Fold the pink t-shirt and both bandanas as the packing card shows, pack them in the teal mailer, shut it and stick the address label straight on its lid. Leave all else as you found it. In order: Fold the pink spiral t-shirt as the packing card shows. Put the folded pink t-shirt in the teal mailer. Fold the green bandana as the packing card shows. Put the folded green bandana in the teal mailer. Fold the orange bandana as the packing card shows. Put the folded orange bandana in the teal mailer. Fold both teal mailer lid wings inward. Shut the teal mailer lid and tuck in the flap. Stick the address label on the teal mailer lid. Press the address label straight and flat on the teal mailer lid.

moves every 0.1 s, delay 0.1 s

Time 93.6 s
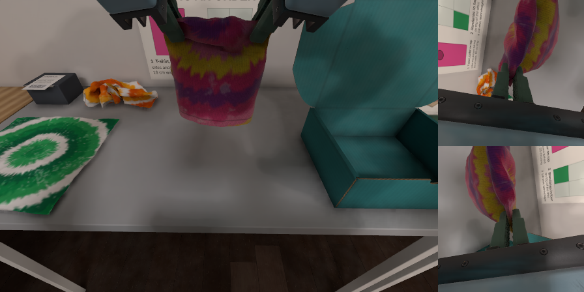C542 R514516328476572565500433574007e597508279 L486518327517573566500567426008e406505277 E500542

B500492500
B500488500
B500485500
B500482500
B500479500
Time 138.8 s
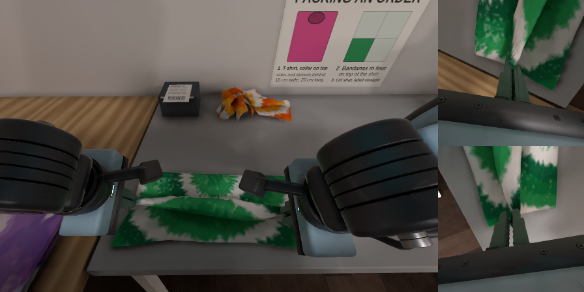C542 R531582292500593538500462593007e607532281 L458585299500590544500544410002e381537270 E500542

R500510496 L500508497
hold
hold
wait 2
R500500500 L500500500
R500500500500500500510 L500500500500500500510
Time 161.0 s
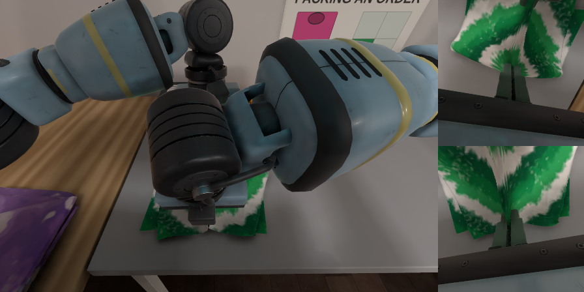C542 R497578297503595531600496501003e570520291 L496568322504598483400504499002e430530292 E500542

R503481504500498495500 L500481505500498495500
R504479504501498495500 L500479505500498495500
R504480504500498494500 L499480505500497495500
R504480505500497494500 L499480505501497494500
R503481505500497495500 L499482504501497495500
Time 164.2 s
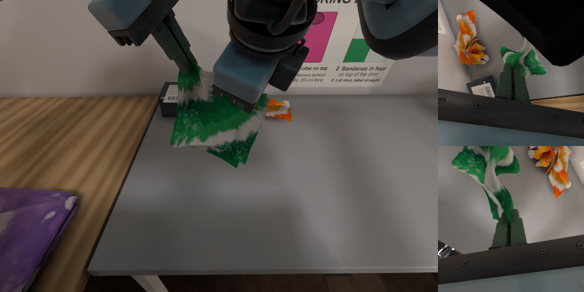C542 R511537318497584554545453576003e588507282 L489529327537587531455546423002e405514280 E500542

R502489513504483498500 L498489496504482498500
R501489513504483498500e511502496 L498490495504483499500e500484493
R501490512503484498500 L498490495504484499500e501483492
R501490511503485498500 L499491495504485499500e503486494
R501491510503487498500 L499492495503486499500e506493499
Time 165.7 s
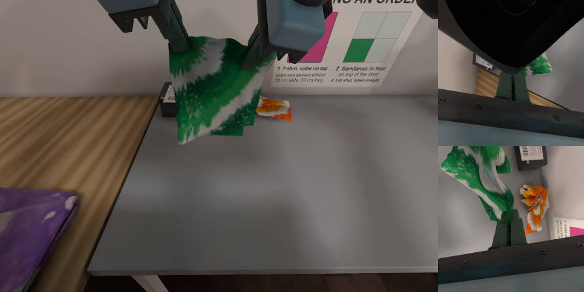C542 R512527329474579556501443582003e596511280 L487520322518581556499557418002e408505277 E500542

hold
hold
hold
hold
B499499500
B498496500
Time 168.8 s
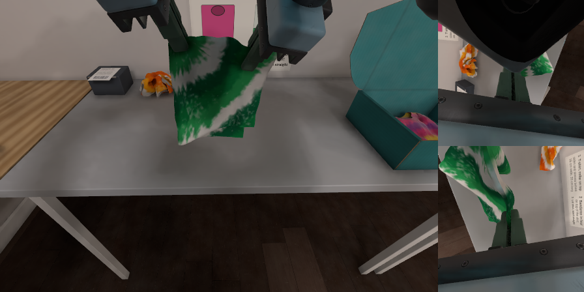C542 R512527329474579556501443582003e597511280 L487520322518581556499557418002e408505277 E500542

B495491500
hold
B500498500
B500498500
B500495500
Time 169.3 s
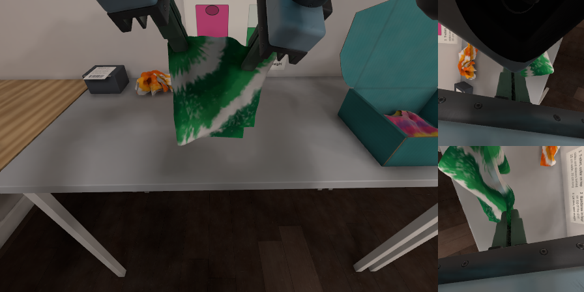C542 R512527329474579556501443582003e597511280 L487520322518581556499557418002e408505277 E500542

B500492500
B500490500
B500488500
B500485500
B500482500
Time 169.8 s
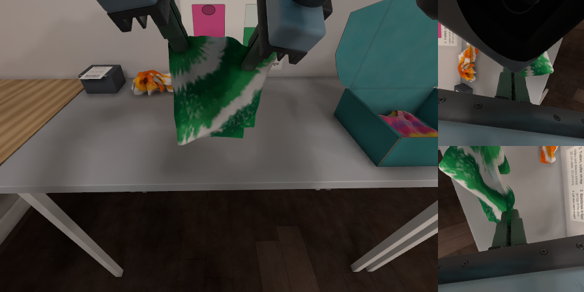C542 R512528329474579556501443582003e597511280 L487520322518581556499557418002e409505277 E500542

B500480500
B500478500
B500476500
B500474500
B500472500
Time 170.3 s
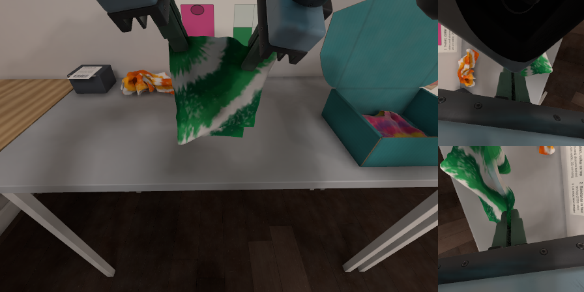C542 R512528329474579556501443582003e598511280 L487520322518581556499557418002e409505277 E500542

B500471500
B500469500
B500467500
B500466500
B500465500
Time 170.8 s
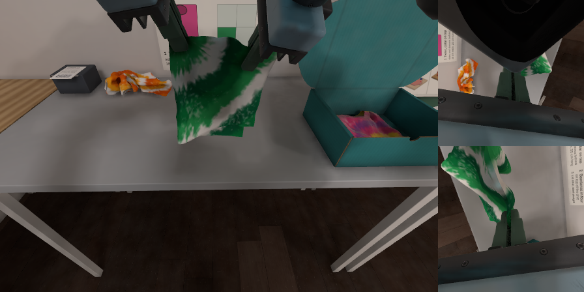C542 R512528329474579556501443582003e598511280 L487520322518581556499557418002e409505277 E500542

B500463500
B500462500
B500461500
B500461500
B500460500
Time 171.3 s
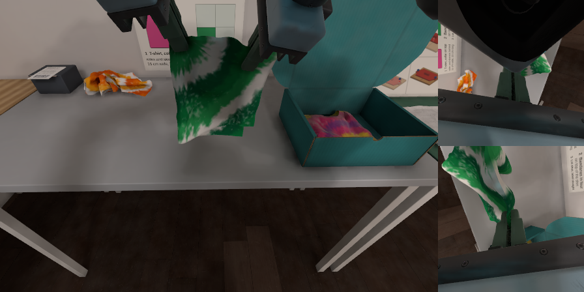C542 R512528329474579556501443582003e598511280 L487520322518581556499557418002e409505277 E500542

B500460500
B500460500
B500460500
B500460500
B500460500
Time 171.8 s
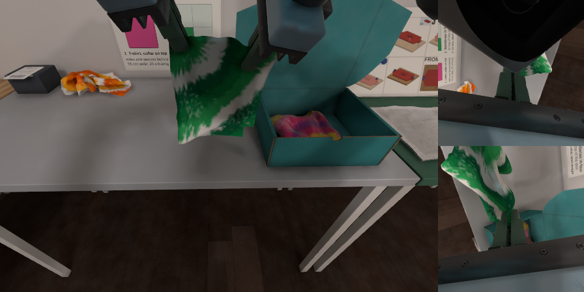C542 R512528329474579556501443582003e599511280 L487520322518581556499557418002e410505277 E500542

B500461500
B500461500
B500462500
B500463500
B500464500
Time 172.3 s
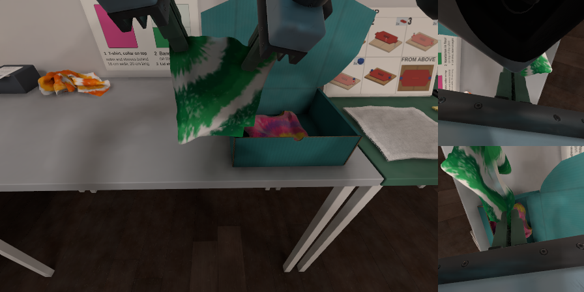C542 R512528329474579556501443582003e598511280 L487520322518581556499557418002e409505277 E500542

B500465500
B500467500
B500468500
B500470500
B500472500
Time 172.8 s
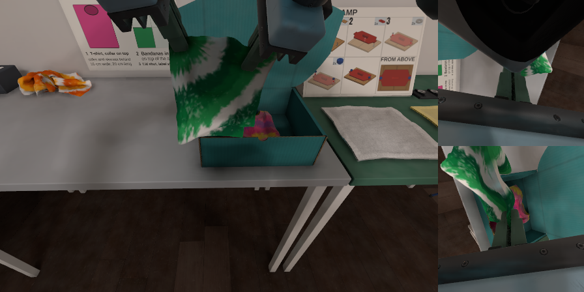C542 R512528329474579556501443582003e598511280 L487520322518581556499557418002e409505277 E500542

B500474500
B500475500
B500477500
B500480500
B500483500
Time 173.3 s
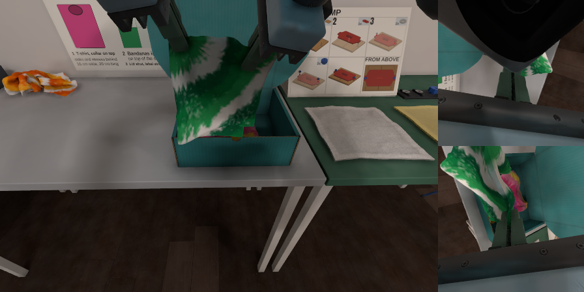C542 R512528329474579556501443582003e597511280 L487520322518581556499557418002e408505277 E500542

B500485500
B500487500
B500489500
B500491500
B500494500
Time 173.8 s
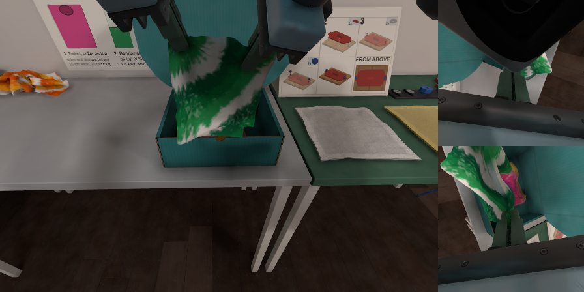C542 R512528329474579556501443582003e597511280 L487520322518581556499557418002e408505277 E500542

hold
hold
hold
hold
hold
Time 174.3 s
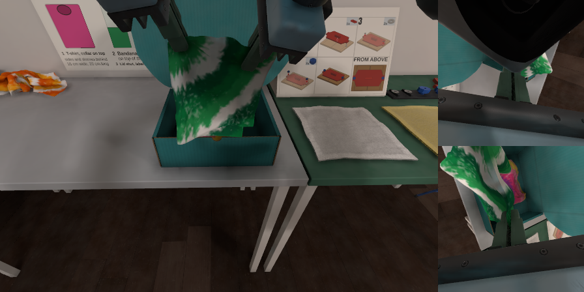C542 R512528329474579556501443582003e596511280 L487520322518581556499557418002e407505277 E500542

hold
hold
hold
hold
R499503494498500500500 L499503495498500500500
R497507488496500500500 L497507489496500500500
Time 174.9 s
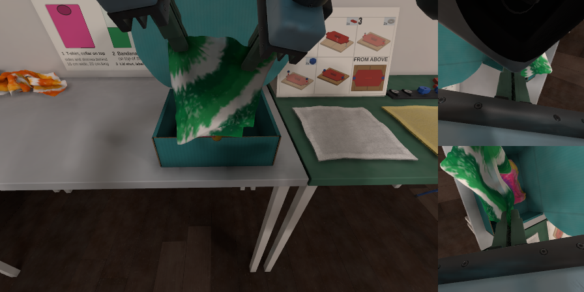C542 R512528328474579555501443582003e596511280 L487520322518581556499557418002e407505277 E500542

R496510483495499500500 L496509485495499500500
R495512480494499500500 L495511482493499500500
R495514478492500500500 L495512480492500500500
R494515477492500500500 L495514479492500500500
R494516478492499500500 L495515480493499500500
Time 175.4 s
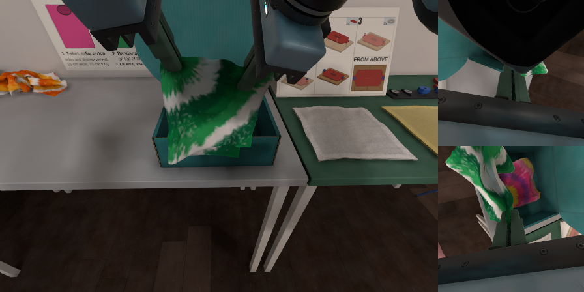C542 R510534318474585546500453588003e596512281 L485526313517587546500547412002e404507277 E500542

R495516480493499500500 L495515483493499500500
R496516485494499499500 L496515487494500500500
R496516490495500499500 L496516491495500500500e493505499
R496518495497500500500 L496517496496500500500
R496520498498500501500 L497518498
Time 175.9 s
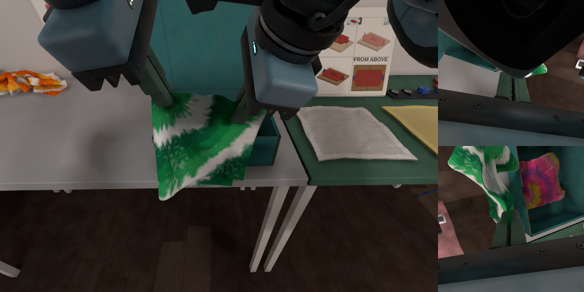C542 R507543310474590536499462593003e595516283 L482534306517591537501537407002e400511277 E500542

R497522499498500500500 L498521500498500500500
R498523499498500500500e502508502 L497523500
R498522499 L497523500499500500500
R498520499499500500500 L498521500499500500500
R498516500 L498516500
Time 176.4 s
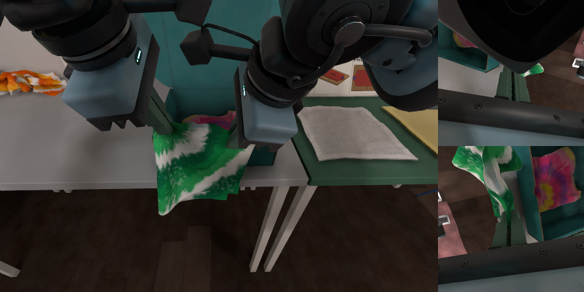C542 R506555310474591534499465594003e595520285 L481546305517592535501535406002e398517278 E500542

R499513501 L498512501
R499507503 L499507504
R499504507 L500504508
R499502514 L500502515
R500502521 L499502521e503501502
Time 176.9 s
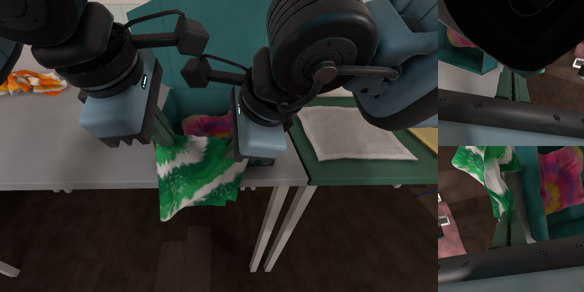C542 R505560312474591533499466594003e595523286 L480551308517592534501534406002e397520279 E500542

R500502526 L499502526e505501503
R500502529 L500501529e506502504
R500502531 L500501531
R500501531 L500501531
R500502530 L499502530
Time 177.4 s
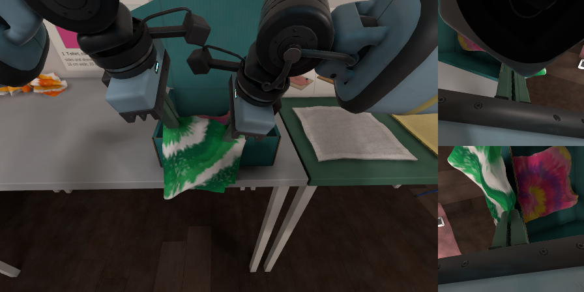C542 R505561327474591533499466594003e591526288 L480552323517593534501534406002e401522281 E500542

R500502528 L499501528
R500502527 L500502527
R500502527 L500502526
R500502527 L500502527
R500502527 L500502528e512500505
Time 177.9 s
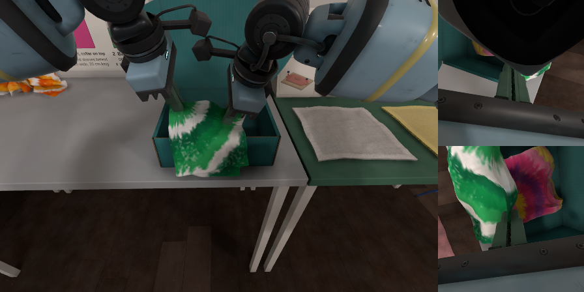C542 R505562342474591533499466594003e585528290 L480553338517593533501534406002e406524285 E500542

R500502528 L500502527e513499505
R500503527 L500502526e513501505
R500503524 L500502524e513502505
R500502522 L500502522e512502504
R500501518 L500501518e511499503
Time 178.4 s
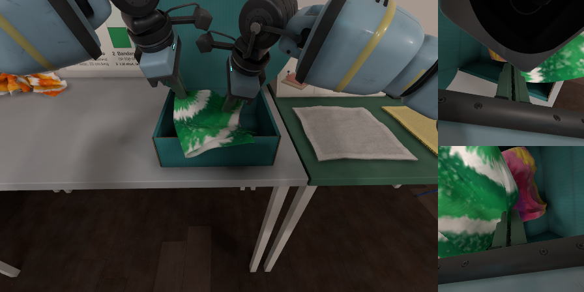C542 R505562356474591533499466594003e578530292 L480553352517593533501534406002e413524287 E500542

R500501513 L500501513e509500503
R500500507 L500499507
R500500502500500499500
L500500500
hold
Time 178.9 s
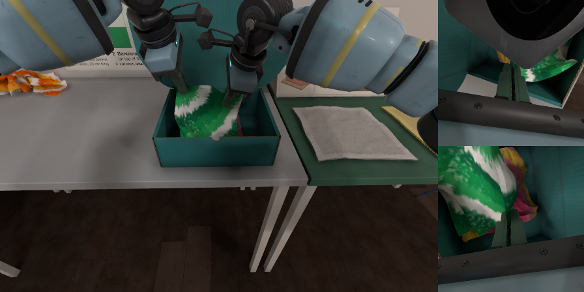C542 R505563361474591533499466594003e575530292 L480554357517593534501534406002e416524288 E500542

hold
hold
R500501506501500500500 L500501505501500500500
R500502512502500500500 L500502511502500500500
R499504517502500500500 L500504517502500500500
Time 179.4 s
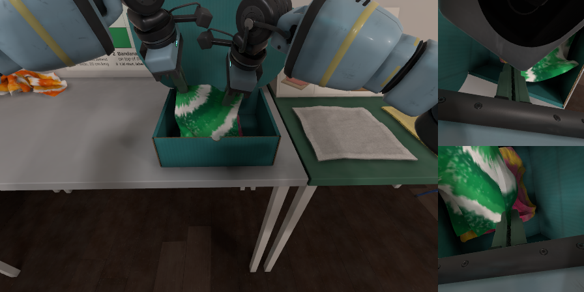C542 R505563363474590534499465594003e573530293 L480554359517592535501535406002e417525288 E500542

R499504520503500500500 L499504520503499500500
R499504520503500500500 L499504519503500500500
R499504519503500500500 L499504518503500500500
R500505515503500500500 L499505514503500500500
R500506510 L500506510
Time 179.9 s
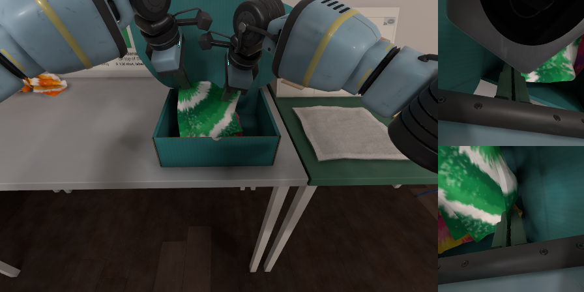C542 R505565373474589538499460592003e566532293 L480557369517590539501540408002e422527290 E500542

R500508505 L500508505
R499510502 L500510501
R500513500 L499513500
R500515500 L500515500
R501516500 L500517500
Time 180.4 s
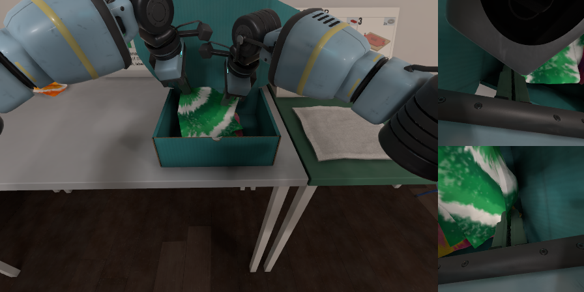C542 R505571375474588539499460591003e566535294 L479563370517590540501540409002e421530290 E500542

R500516500 L500516500
R500513499 L500513500e497503500
R500510499 L500509500
L500504500
R500501500
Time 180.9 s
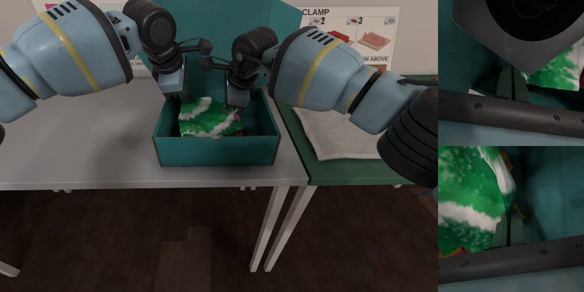C542 R505577374474588539499460591003e567538294 L479568370517590540501540409002e420532290 E500542

hold
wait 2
R500502496498500500500 L500502497498500500500
R500504492496500500500 L500503494497500500500
R500504491496500500500 L500503493496500500500
R500503493496500500507 L500503493495500500508
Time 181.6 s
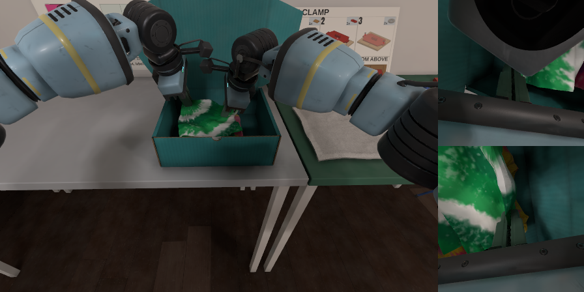C542 R505578372474590535499463593003e568538294 L479570368517591536501537407002e420532290 E500542

R500502496496500500500 L500502496496500500500
R500501498497500500510 L500501499497500500516
R500500499498500500500
R500500500498500500510 L500499501498500500510
R500499501 L500498501
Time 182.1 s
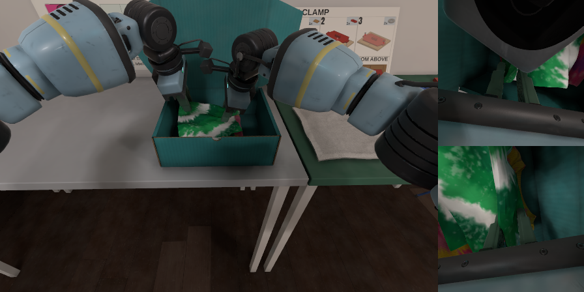C542 R505579371474592530499468595030e566538294 L479570367517593531501532405030e422532291 E500542

R500498501499500500500 L500498501
R500496501 L500496501
R500494501 L500493502
R500490502501500500500 L500488502
R500485502 L500484502501500500500
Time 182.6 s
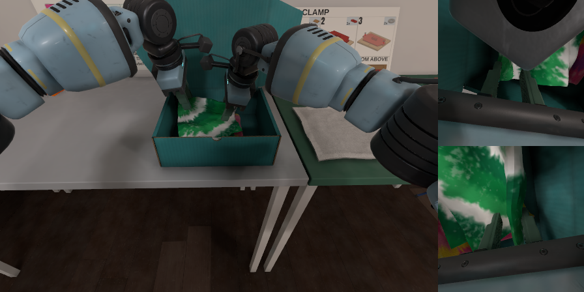C542 R505576371474592530499469595030e564537294 L479567368517594531501531405030e423531291 E500542

R500482502501500500500 L501480502502500500500
R500480503502500500500 L500479501
R500479503 L500479501501500501500
R500478502501500500500 L500479502
R500479502 L500480501501500500500
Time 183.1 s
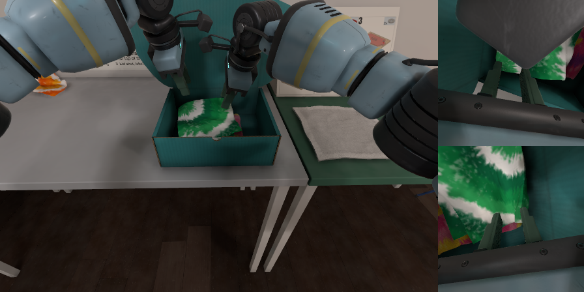C542 R505565373474591532499467594030e562531293 L479556369517593533501533406030e427525290 E500542

R500480500 L500483500501500500503
R501481496 L499485497
R503481492500500500504 L498487493499500500500e497489497
R506481485499500500500 L496488487498500500500
R508479479497500500500 L496488481498500500503
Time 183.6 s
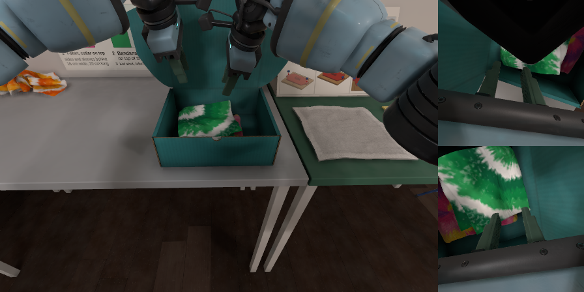C542 R506555369474591532499467594034e565526292 L479548366517593532501533406033e425521289 E500542

R510480474497500500500 L496489477497500499500
R510481472497500500504 L494490476496500500500
R510482472496500500500 L494491476497500500500
R509484474496500500500e519488494 L496492477497500500504
R508487479497500500500 L496494481497500500500
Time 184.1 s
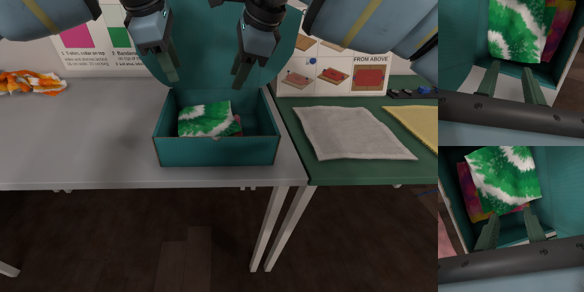C542 R511545355474593526499472596038e577521290 L476543353517595528501528404040e416519286 E500542

R506491485 L497496486498500500500
R503495492 L498498493
R501498497499500500503 L499499498499500500500
R500500500
hold
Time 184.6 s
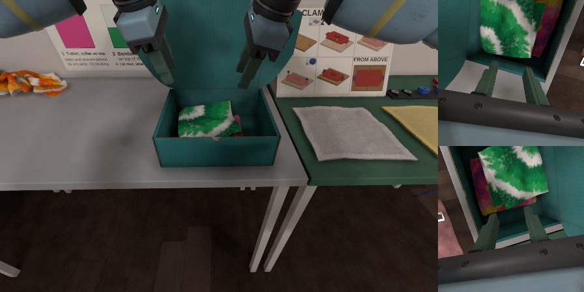C542 R513542350474593525499474597041e580519289 L475541349517595526501526403040e414518286 E500542

hold
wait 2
B500502500
B500505500
B501508500
B501511500
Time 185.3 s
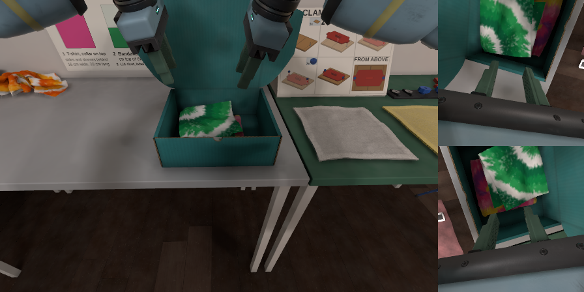C542 R513542350474593525499474597041e580519289 L475541349517595526501526403040e414518286 E500542

B501514500
B501517499
B501519499
B501521500
B501523500
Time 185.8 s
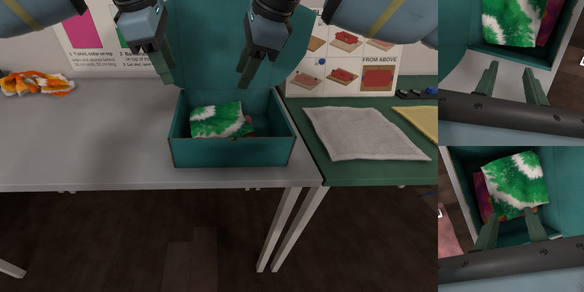C542 R513542350474593525499474597041e580519289 L475542349517595526501526403040e414518286 E500542

B502526499
B502528499
B502530500
B502532500
B502534499
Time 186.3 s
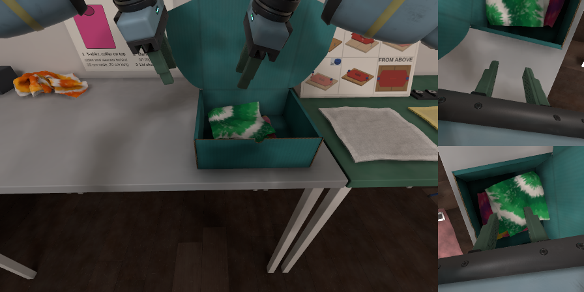C542 R513542350474593525499474597041e580519289 L475541349517595526501526403040e414518286 E500542

B502535499
B502536499
B503537499
B503538499
B502539500
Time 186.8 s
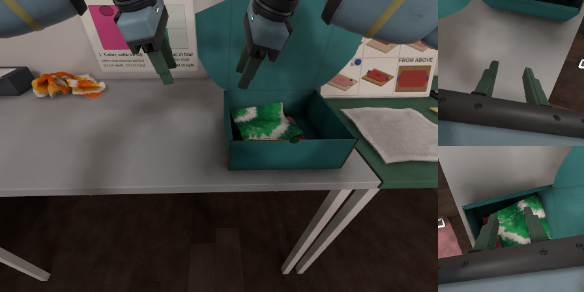C542 R513542350474593525499474597041e580519289 L475541349517595526501526403040e414518286 E500542

B502540500
B503540499
B503540499
B502540499
B502539499
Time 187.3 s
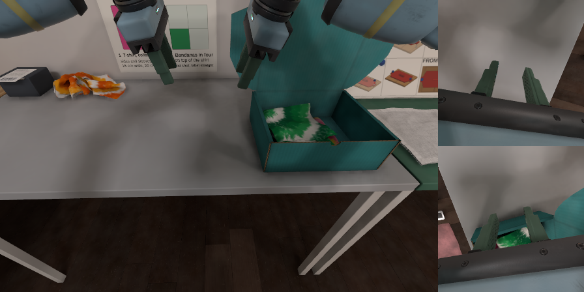C542 R513542350474593525499474597041e580519289 L475542349517595526501526403040e414518286 E500542

B503539499
B503539499
B502538499
B502537499
B502536500
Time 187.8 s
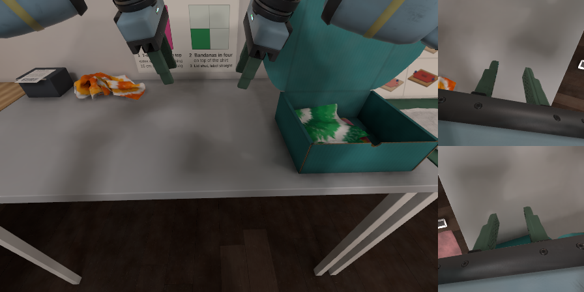C542 R513542350474593525499474597041e580519289 L475542349517595526501526403040e414518286 E500542

B502534500
B502532499
B502531499
B502529499
B502527500
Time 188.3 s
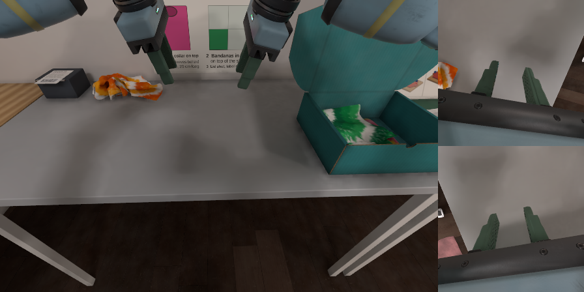C542 R513542350474593525499474597041e580519289 L475541349517595526501526403040e414518286 E500542

B502525500
B501523500
B501520499
B501518499
B501515500
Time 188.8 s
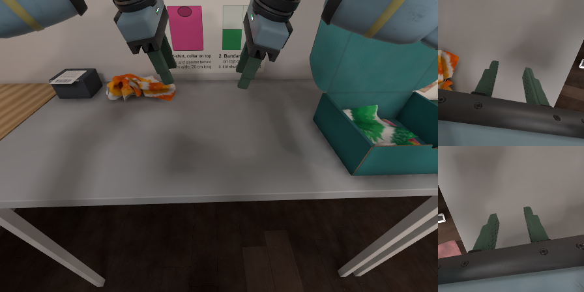C542 R513542350474593525499474597041e580519289 L475541349517595526501526403040e414518286 E500542

B501512500
B501510500
B500507500
B500504500
B501502500
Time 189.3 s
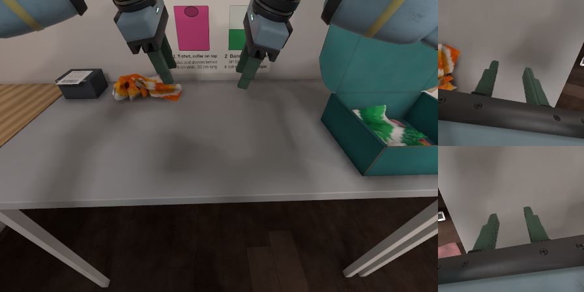C542 R513542350474593525499474597041e580519289 L475542349517595526501526403040e414518286 E500542

B504504500
B509508500
B515514500
B520520500
B525524500
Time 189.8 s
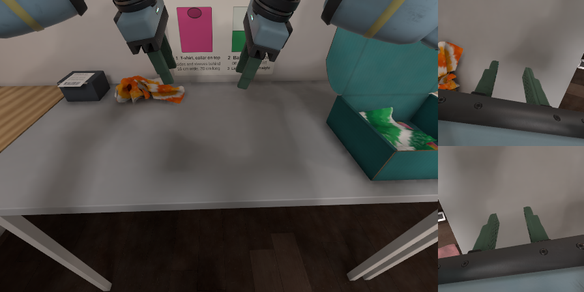C542 R513542350474593525499474597041e580519289 L475541349517595526501526403040e414518286 E500542

B530528500
B534532500
B536534500
B538535500
B538536500
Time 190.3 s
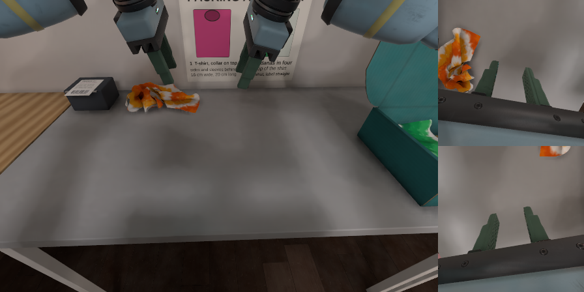C542 R513542350474593525499474597041e580519289 L475542349517595526501526403040e414518286 E500542

B538536500
B537535501
B535533501
B532530500
B528527500
